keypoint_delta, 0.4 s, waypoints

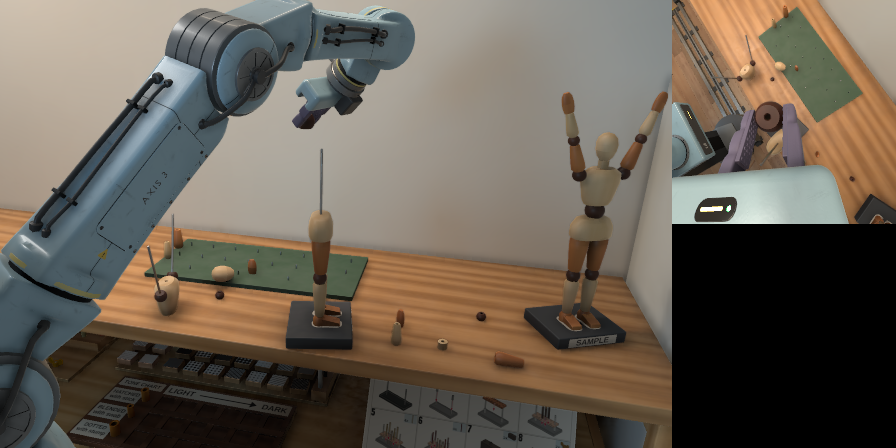R -38 160 982, -56 71 43, 60 -1 80, 30. Camera 541, 1 34 94, 100 -2 0

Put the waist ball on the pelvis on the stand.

R541480439495500483481500481
